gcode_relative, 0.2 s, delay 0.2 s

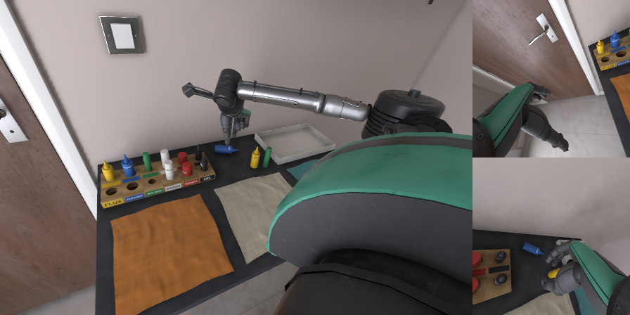R 454 -503 148, -2 -1 -100, 44 -90 0, 32, tips 15 23 125, 24 70 125, 6 70 125, -10 40 66, -22 39 59. L 461 64 192, 0 0 -100, -100 0 0, 96, tips 15 12 123, 21 -106 124, 4 -106 125, -13 -107 122, -28 -104 102. Base. Head -50 35. Camera 104 -68 522, 45 -63 -63, -76 -64 8

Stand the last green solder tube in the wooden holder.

T1 G91 G1 X-16.5 Y-24.8 Z0.3 A-0.1 B0.0 C2.2 S31.8
